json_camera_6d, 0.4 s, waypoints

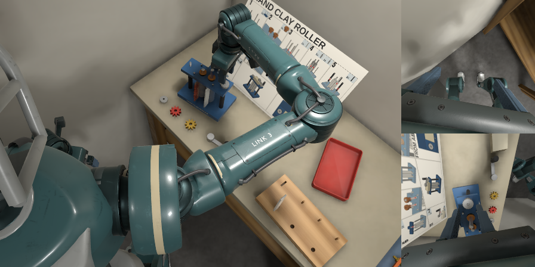R 73 -169 962, -3 45 89, -54 74 -39, 34. L -376 86 1018, -1 29 96, 99 13 -3, 110. Base. Camera 981, 3 -45 -89
{"right": {"position": [0.073, -0.169, 0.962], "rotation": [0.839, 0.498, -0.220, -0.544, 0.744, -0.389], "gripper": 0.034}, "left": {"position": [-0.376, 0.086, 1.018], "rotation": [0.133, -0.949, 0.286, 0.991, 0.130, -0.027], "gripper": 0.110}, "base": [0.000, 0.000, 0.000]}

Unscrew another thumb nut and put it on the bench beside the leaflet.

{"right": {"position": [0.071, -0.152, 0.998], "rotation": [0.790, 0.559, -0.253, -0.613, 0.699, -0.370], "gripper": 0.034}, "left": {"position": [-0.377, 0.086, 1.018], "rotation": [0.133, -0.949, 0.286, 0.991, 0.131, -0.027], "gripper": 0.110}, "base": [0.000, 0.000, 0.000]}
